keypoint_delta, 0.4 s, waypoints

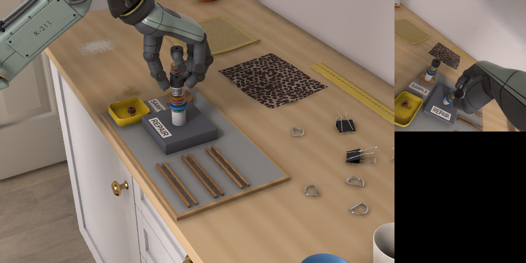R -50 551 985, 0 100 0, 92 0 39, 26, tips 19 34 148, 31 79 150, 8 79 150, -13 48 79. Camera 1582, -1 56 83, 100 2 0

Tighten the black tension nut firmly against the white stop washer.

R500500501504500501495500497t500503500i500495500m500495500r500500500
